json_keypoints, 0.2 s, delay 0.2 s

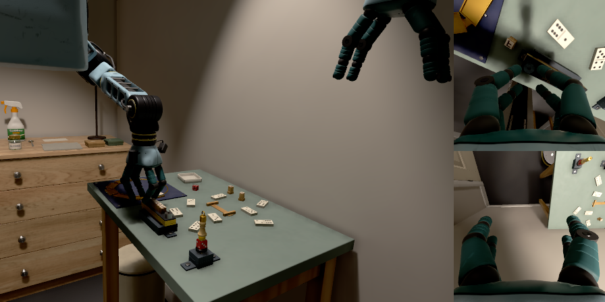R 462 -359 381, 0 0 -100, 0 100 0, 112, tips 19 -66 131, 19 66 131, -19 66 131, -19 -66 131. L 293 131 62, 0 0 -100, 50 -87 0, 23, tips 19 19 131, 19 -20 131, -19 -19 131, -19 19 131. Base. Camera 7 -599 343, 58 79 -20, 81 -58 6
{"right": {"points": [462.5, -359.3, 501.2, 462.2, -425.0, 381.1, 462.2, -293.3, 381.2], "thumb": [18.6, -65.9, 131.1], "index": [18.6, 65.7, 131.2], "middle": [-18.6, 65.7, 131.2], "ring": [-18.6, -65.7, 131.2]}, "left": {"points": [292.7, 130.5, 182.4, 303.3, 112.2, 62.4, 282.3, 149.1, 62.5], "thumb": [18.6, 19.1, 130.7], "index": [18.6, -19.6, 131.3], "middle": [-18.6, -19.4, 131.0], "ring": [-18.6, 19.2, 130.8]}, "base": [0.0, 0.0, 0.000]}

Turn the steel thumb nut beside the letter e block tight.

{"right": {"points": [462.2, -359.2, 501.4, 461.9, -424.9, 381.4, 462.0, -293.2, 381.5]}, "left": {"points": [292.3, 130.8, 181.7, 301.1, 116.3, 61.7, 284.3, 145.1, 61.6], "thumb": [18.6, 15.1, 130.6], "index": [18.6, -13.6, 131.3], "middle": [-18.6, -14.4, 131.0], "ring": [-18.6, 15.2, 130.8]}}
